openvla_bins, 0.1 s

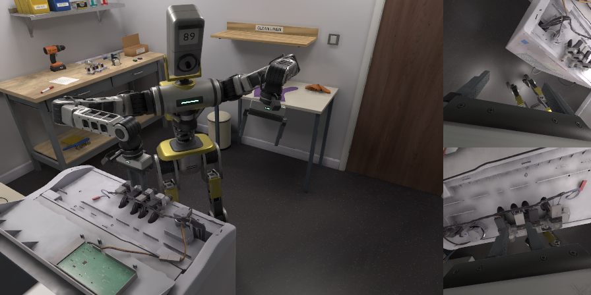R -271 123 982, 2 85 52, -86 -25 44, 36. L 125 -34 997, -21 91 35, -96 -26 8, 110. Base. Camera 726, -2 -86 -52

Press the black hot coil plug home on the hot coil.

136 137 126 128 128 128 63 128 128 128 128 128 128 255 128 128 128
